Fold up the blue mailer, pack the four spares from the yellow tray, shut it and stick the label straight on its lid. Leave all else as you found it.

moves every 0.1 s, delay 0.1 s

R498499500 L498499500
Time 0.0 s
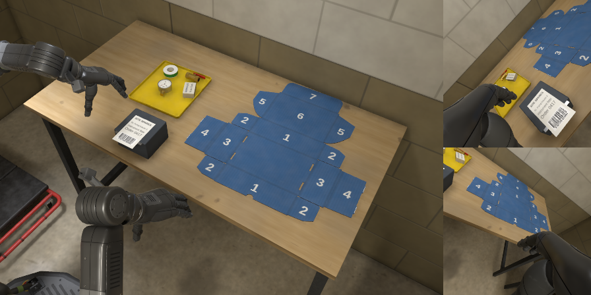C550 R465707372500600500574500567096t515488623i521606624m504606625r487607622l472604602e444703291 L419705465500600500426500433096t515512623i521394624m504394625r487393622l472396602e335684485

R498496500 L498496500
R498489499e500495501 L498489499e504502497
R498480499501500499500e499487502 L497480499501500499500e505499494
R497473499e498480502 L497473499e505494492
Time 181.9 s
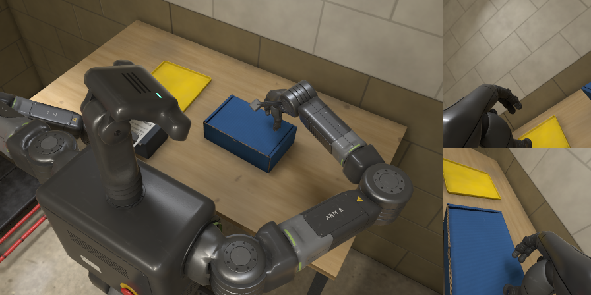C550 R539720465498600506479493598044t515517624i523577625m506577625r490540566l479539559e580674368 L447717483539565565467576444050t515486625i524421626m506421625r490460566l479461559e347675434

R512496501501489500500 L501499499
hold
hold
hold
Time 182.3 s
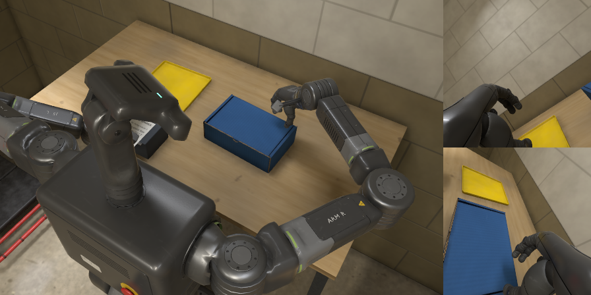C550 R545719466497600507463492592045t515517624i523577625m506577625r490540566l479539559e581675367 L447717484539565565467576444050t515486625i524421626m506421625r490460566l479461559e347675434

hold
hold
R501500498
hold
R501500498
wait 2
B497500500
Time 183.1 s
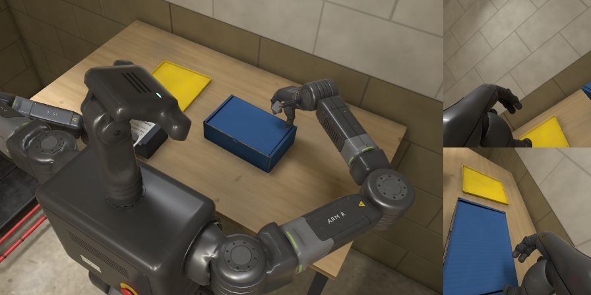C550 R545719466497600507463492593045t515517624i523577625m506577625r490540566l479539559e581676367 L447717483539565565467576444050t515486625i524421626m506421625r490460566l479461559e347675434

B488500500
B475500500
B461500500
R497495494500500499500 B449500501
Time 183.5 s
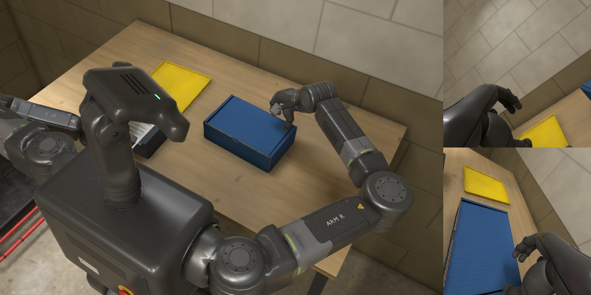C550 R543720463497600506463493593045t515517624i523577625m506577625r490540566l479539559e579675363 L446718481539565565467576444050t515486625i524421626m506421625r490460566l479461559e344675430

R498497495 B441500501
B438500501
B441500500
B445500500
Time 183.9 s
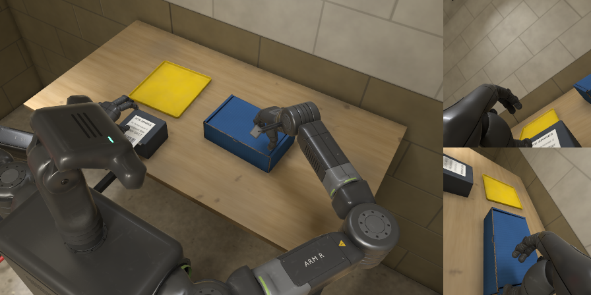C550 R529719442498600507463493592045t515517624i523577625m506577625r490540566l479539559e566675344 L432717459539564566467577445050t515486625i524421626m506421625r490460566l479461559e332675411

B455500500
B466500501
B479500501
hold
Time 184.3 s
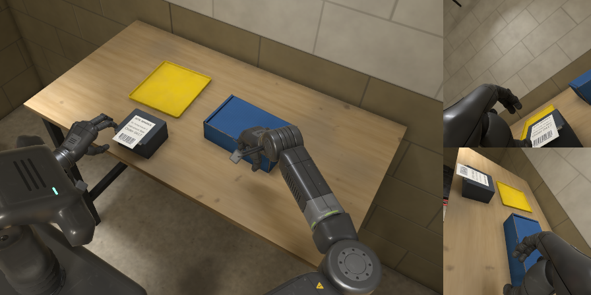C550 R519719425498600507462493592045t515517624i523577625m506577625r490540566l479539559e556675328 L421717443539564566467577445050t515486625i524421626m506421625r490460566l479461559e322675395

hold
hold
hold
hold
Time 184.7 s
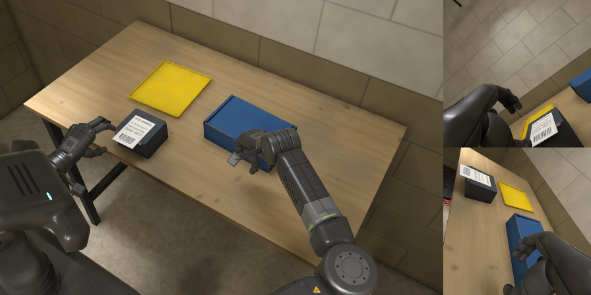C550 R518720425497600506462493592045t515517624i523577625m506577625r490540566l479539559e554675326 L421717443539565565467576444050t515486625i524421626m506421625r490460566l479461559e321675393

hold
hold
hold
hold
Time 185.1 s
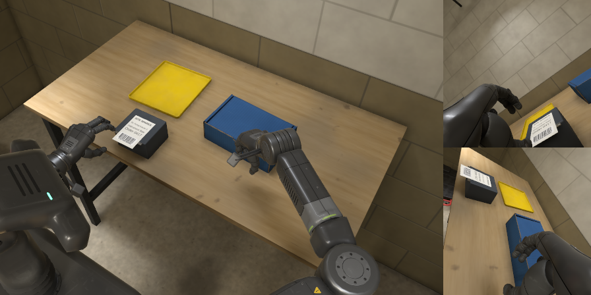C550 R518719424498600506462493592045t515517624i523577625m506577625r490540566l479539559e555675326 L420717442539564566467576444050t515486625i524421626m506421625r490460566l479461559e321675393

L503512504504500498500t500493500i500505500m500505500
L505525507509500495500
L507534508511500494500t500493500i500505500m500505500e530517533
L508533509511500493500t500494500i500506500m500505500e531523530
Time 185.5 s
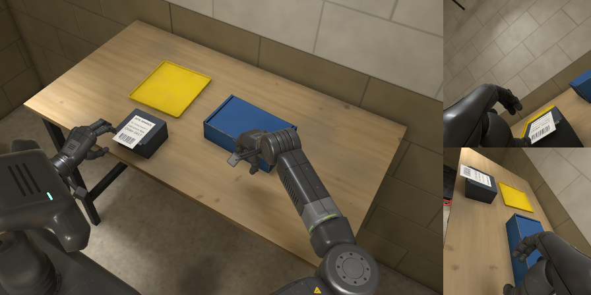C550 R518719424498600506462493592045t515517624i523577625m506577625r490540566l479539559e555675326 L421722444541560569470580448042t515481625i524424626m506424625r490460566l479461559e324676398

L508527510509499494500t500495500i500506500m500505500
L509520512507500496500t500495500i500506500m500505500
L511511514504500498500t500494500i500506500m500505500
L511505515t500494500i500506500m500505500
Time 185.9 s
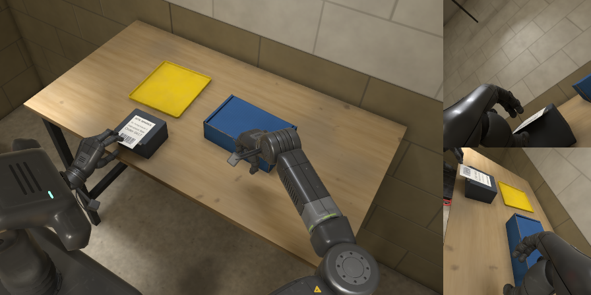C550 R518720425498600506462493592045t515517624i523577625m506577625r490540566l479539559e555675326 L425733448545547576476588459029t515475625i524431626m506430625r490460566l479461559e335684408

L508501511t500494500i500506500m500505500
L504500505t500494500i500506500m500505500
L501498501t500494500i500506500m500505500
Lt500494500i500506500m500505500
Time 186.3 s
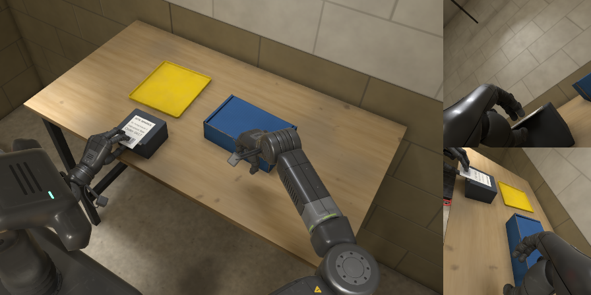C550 R518720425497600506462493592045t515517624i523577625m506577625r490540566l479539559e555675326 L428734453545546576477589460015t515468625i524439626m506436625r490460566l479461559e339686410

Lt500494500i500506500m500505500
Lt500494500i500506500m500505500
Lt500494500i500506500m500505500
Lt500497499i500501499m500505500
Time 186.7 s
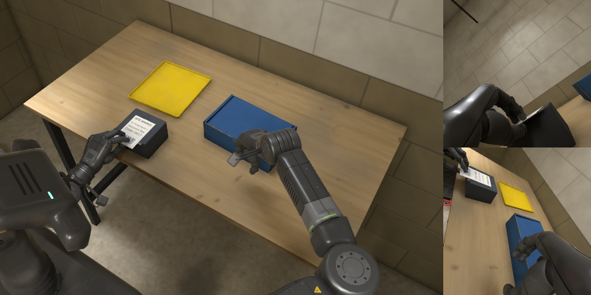C550 R518720425497600506462493592045t515517624i523577625m506577625r490540566l479539559e555675326 L428734453545546576477589460003t515461625i524445626m506442625r490460566l479461559e339685410

Lm500506500
Lt500492497i499507498m500502499
Lt501487496i498510498m499503497r500500497l500499498
Lt501483494i498511497m499505496l501500497
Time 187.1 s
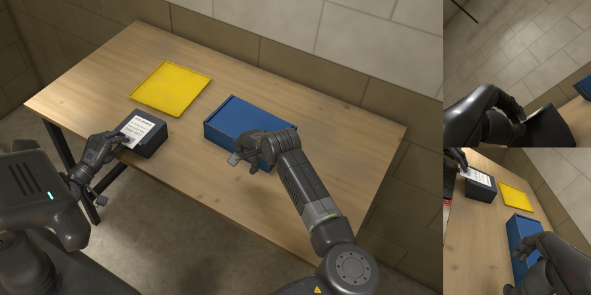C550 R518720425497600506462493592045t515517624i523577625m506577625r490540566l479539559e555675326 L428734453545546577477589460001t515461625i524446626m507446626r490460566l479461559e339685410

L501497500i497510496r500500497l501500497
L502493501t501486495r500500497l501500498
L503486502r500500497l500500498
L503480504i497510496r500500497l500500498
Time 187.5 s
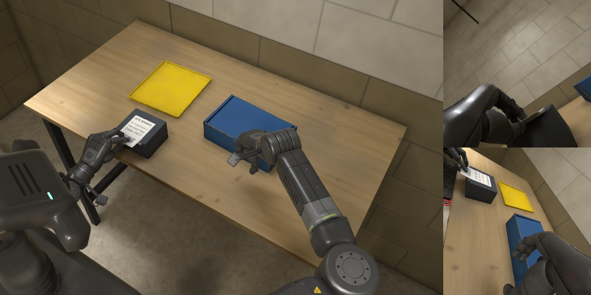C550 R518720425497600506462493592045t515517624i523577625m506577625r490540566l479539559e555675326 L428733453546546576477589460000t515458624i525447626m506446625r490460563l479461556e338685410

L503473505
L502468503m500506497r500499497l500499498
L498465495
L493466486
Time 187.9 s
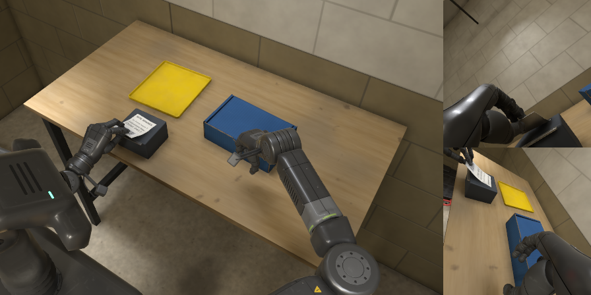C550 R518720425497600506462493592045t515517624i523577625m506577625r490540566l479539559e555675326 L429724456545546576477589460000t515458624i524448626m506446625r490460559l479460554e335681408

L487467476i498508497r500499498l500499498
L484469472
L488479479
L496491490r499499499l500499499
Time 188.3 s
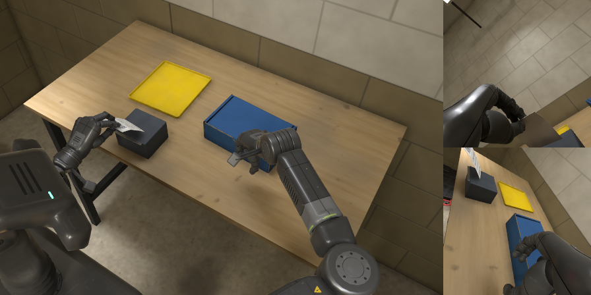C550 R518720425497600506462493592045t515517624i523577625m506577625r490540566l479539559e555675326 L424711448545546576477589460000t515458624i524448626m506446625r490459557l478459552e326677399

hold
hold
hold
hold
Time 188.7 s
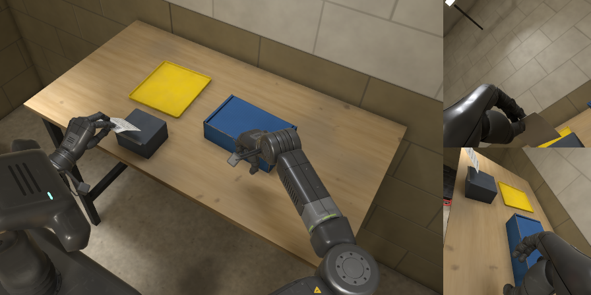C550 R518720425497600506462493592045t515517624i523577625m506577625r490540566l479539559e555675326 L423709446545546576477589460000t515458624i525448626m506446625r490458556l478458551e324676397

L500499498
R500498498
hold
hold
hold
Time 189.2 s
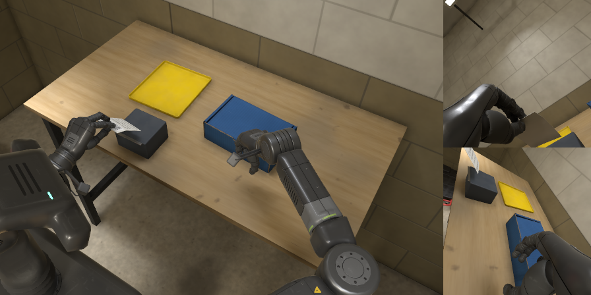C550 R518719425497600506462493592045t515517624i523577625m506577625r490540566l479539559e555675326 L423709446545546576477589460000t515458624i525448626m506446625r490458556l478458551e324676397

B503500500
B512500499
R501499500 B525500499
B538501499
B549501498
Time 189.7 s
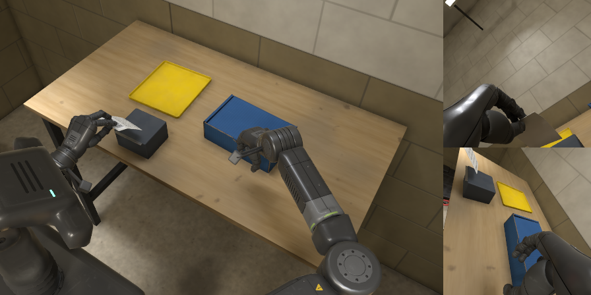C550 R520718427498600507463493592045t515517624i523577625m506577625r490540566l479539559e557675330 L425708448546545577477589461000t515458624i525448626m506446625r490458556l478458551e327676401

B557501497
B560501497
Lt503488496r500499500 B559501498
B554501498
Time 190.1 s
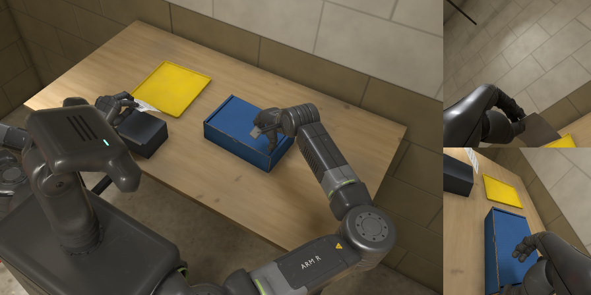C550 R533719447497600506463493593045t515517624i523577625m506577625r490540566l479539559e568675348 L438709469546546576477589460000t515458624i525448626m506446625r490458556l478458551e339676421

B548501498
B539501499
B526500499
B513500500
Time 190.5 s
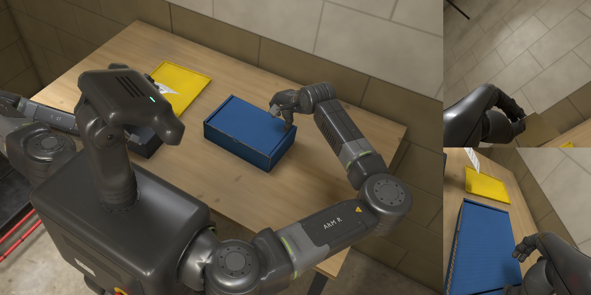C550 R544720464497600506464493593045t515517624i523577625m506577625r490540566l479539559e579675364 L450709487546546576476589460000t515458624i525448626m506446625r490457556l478458551e349676438

hold
hold
hold
hold
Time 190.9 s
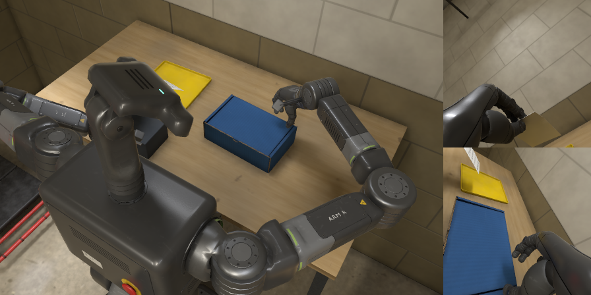C550 R545719466498600506464493593045t515517624i523577625m506577625r490540566l479539559e581675367 L451709488546546576477589461000t515458624i525448626m506446625r490457556l478458551e351676441

hold
hold
hold
hold
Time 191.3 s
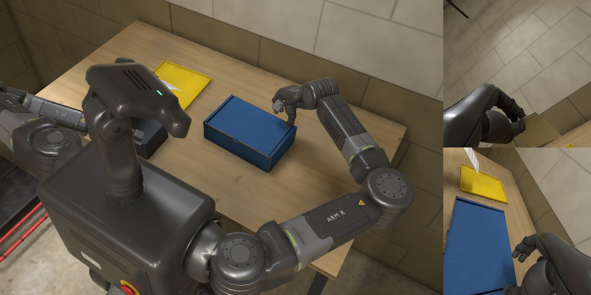C550 R546719466497600506464493593045t515517624i523577625m506577625r490540566l479539559e581675367 L451709489546546576476589460000t515458624i525448626m506446625r490457556l478458551e351676441

L524499491500501499500
L549499485500501498500
L567500480500502497500
L568500481e572522548
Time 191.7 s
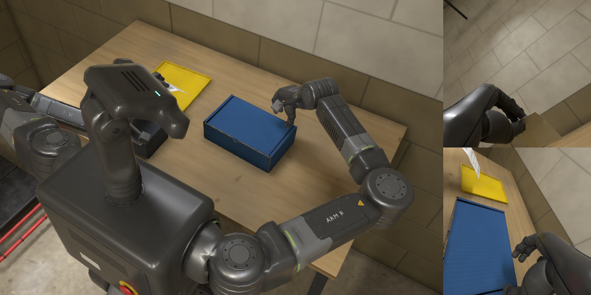C550 R545719466498600506464493593045t515517624i523577625m506577625r490540566l479539559e581675367 L459709486548545575477589461000t515458624i525448626m506446625r490457556l478458551e359679449

L566501481500501498500e575521539
L564499480501501497500e576520530
L564500479500502497500e575521520
L563499479500502497500e572519512
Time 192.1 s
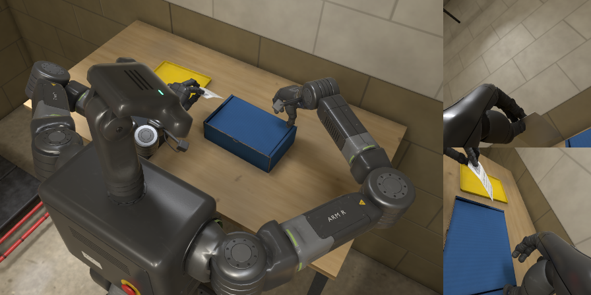C550 R546719466498600506464493593045t515517624i523577625m506577625r490540566l479539559e581675367 L486710480550544575480590461000t515458624i525448626m506446625r490457556l478458551e387688465

L560501479500502497500e568518505
L555503479e562517499
L546506479e553516495
L537507480500501499500e543514493
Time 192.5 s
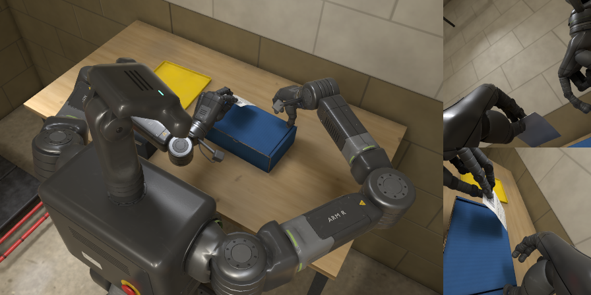C550 R546719466498600506464493593045t515517624i523577625m506577625r490540566l479539559e581675367 L510711472553542574482591462000t515458624i525448626m506446625r490457556l478458551e414695468

L521506486i497509497e526509494
hold
L499499499
L498499500500500500500
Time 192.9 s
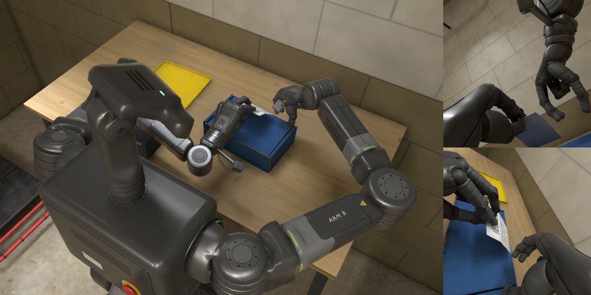C550 R546719466497600506464493593045t515517624i523577625m506577625r490540566l479539559e581675367 L520713466554541573483591462000t515458624i524448626m506446625r490457556l478458551e426699466

hold
hold
hold
R499499500 L499498501
hold
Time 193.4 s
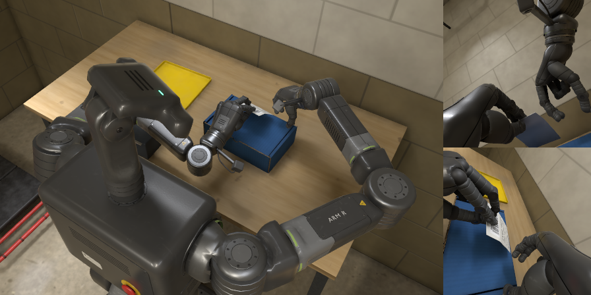C550 R546719466497600506464493593045t515517624i523577625m506577625r490540566l479539559e581675367 L520713467554541573483591462000t515458625i524449626m506446625r490457556l478458551e426699466

L498499501
hold
hold
hold
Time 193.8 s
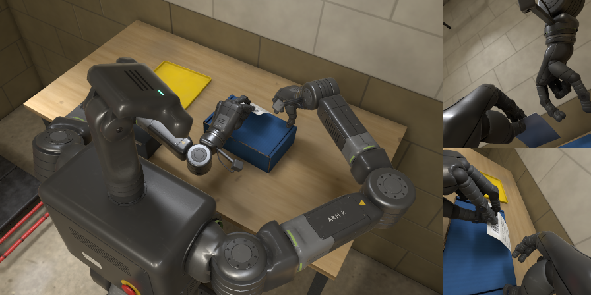C550 R546719466497600506464493593045t515517624i523577625m506577625r490540566l479539559e581675367 L519713467554541573483591462000t515458625i524449626m506446625r490457556l478458551e425699466

L498503497500499500500
L496508496500498500500
L496513496
L496515497
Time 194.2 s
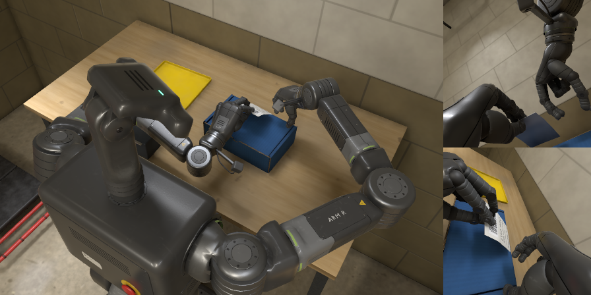C550 R546719466497600506464493593045t515517624i523577625m506577625r490540566l479539559e581675367 L519714467553541574483591461000t515458625i524449626m506446625r490457556l478458551e426700466

L496515496
L495515494e501507497
L495515493
R499499499 L495514493
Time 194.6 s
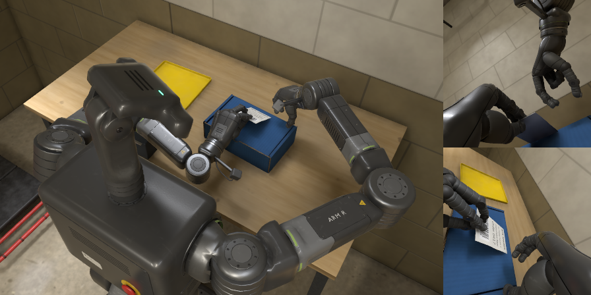C550 R546719466497600506464493593045t515517624i523577625m506577625r490540566l479539559e581675367 L518721465553541574483591461000t515458625i524449626m506446625r490457556l478458551e426704464

L495515494e496514494
L495514494e493518492
L497509497e494514494
L498503498
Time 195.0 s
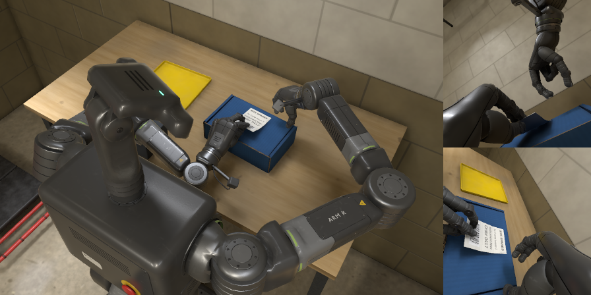C550 R546719466497600506464493593045t515517624i523577625m506577625r490540566l479539559e581675367 L516727463553541574483591461000t515458625i524449626m506446625r490457556l478458551e424709462

hold
hold
R485503508493498497500
R471506517485496494500
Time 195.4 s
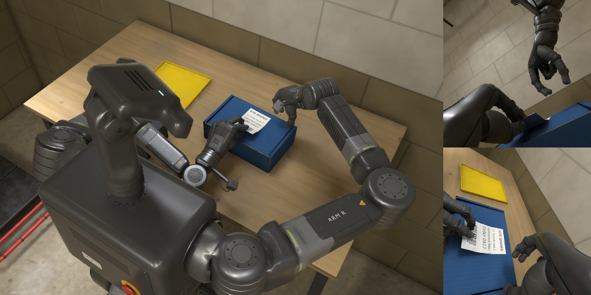C550 R546719466497600506464493593045t515517624i523577625m506577625r490540566l479539559e581675367 L516728462553541574483591461000t515458625i524449626m506446625r490457556l478458551e424710461

R462509522481494492500
R467510520483495492500
R475513514488496494500 L499499500
R485513507493498496500
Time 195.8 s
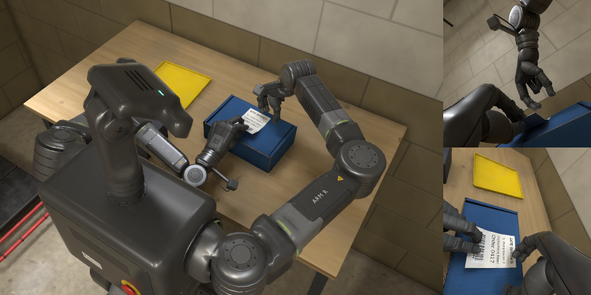C550 R535723473506599485458516589045t515517624i523577625m506577625r490540566l479539559e568672385 L515728463553542574483591461000t515458625i524449626m506446625r490457556l478458551e424710461

R494514502497499498500
R499513500
R500511499
R500508499e500502500
